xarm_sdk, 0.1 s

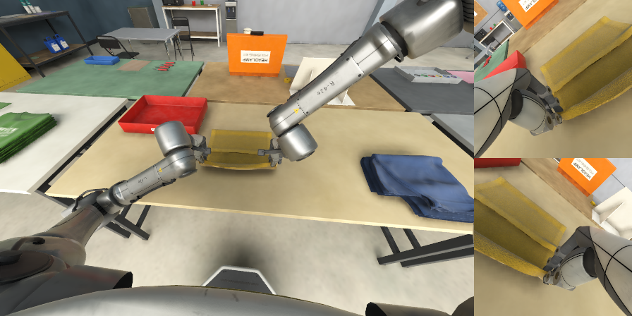R 544 -93 95, 0 0 -100, 100 4 0, 0, tips 17 42 135, 25 56 136, 6 58 135, -11 52 132. L 533 190 94, 0 0 -100, -100 0 0, 0, tips 18 -44 133, 26 -57 135, 7 -58 135, -11 -52 132. Base. Head 6 49. Camera 133 9 577, 65 6 -75, 10 -100 0
right.set_servo_cartesian([544.4, -93.3, 95.0, 179.8, -0.1, 92.3])
right.set_gripper_position(0)
right.move_thumb(17.0, 41.7, 135.5)
right.move_index(24.8, 55.9, 136.0)
right.move_middle(6.1, 57.8, 135.1)
right.move_ring(-11.0, 51.7, 131.7)
left.set_servo_cartesian([533.0, 190.3, 93.6, 179.7, 0.3, -90.0])
left.set_gripper_position(0)
left.move_thumb(17.5, -44.0, 133.3)
left.move_index(26.0, -57.3, 135.0)
left.move_middle(6.7, -57.5, 135.4)
left.move_ring(-11.2, -52.1, 131.7)
base.move(0.0, 0.0, 0.0)
head.move(5.6, 48.7)

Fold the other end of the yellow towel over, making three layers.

right.set_servo_cartesian([560.6, -92.8, 111.9, 179.9, -0.1, 92.4])
right.move_thumb(21.9, 78.2, 118.4)
right.move_index(20.4, 35.9, 126.4)
right.move_middle(5.7, 48.7, 130.4)
right.move_ring(-11.0, 52.0, 131.7)
left.set_servo_cartesian([548.8, 190.7, 110.6, 179.8, 0.3, -90.0])
left.move_thumb(20.5, -73.6, 119.3)
left.move_index(21.3, -40.9, 127.4)
left.move_middle(6.0, -47.6, 130.8)
left.move_ring(-11.2, -52.5, 131.6)
base.move(0.1, 0.0, 0.0)
